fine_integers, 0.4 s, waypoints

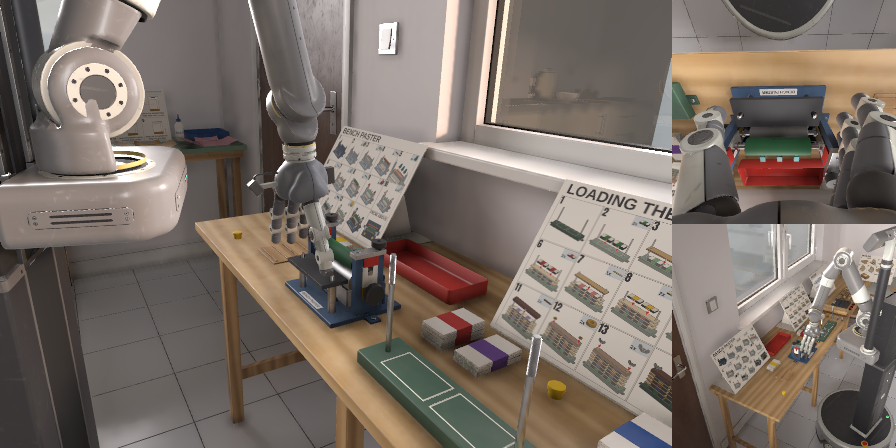R 375 138 118, 7 1 -100, -22 97 0, 152, tips 0 -92 176, 30 96 176, 0 86 180, -30 94 177. Base. Camera 236 -723 463, 21 92 -32, 98 -22 2
37549,13793,11824,-3481,30552,101,15230,0,-9196,17581,3034,9571,17576,0,8627,17970,-3034,9401,17674,0,0,0

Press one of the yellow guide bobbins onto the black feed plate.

35569,21629,11454,746,30827,266,12684,0,-7634,17587,3034,12501,15704,0,7095,17812,-3034,12446,15651,4,0,3
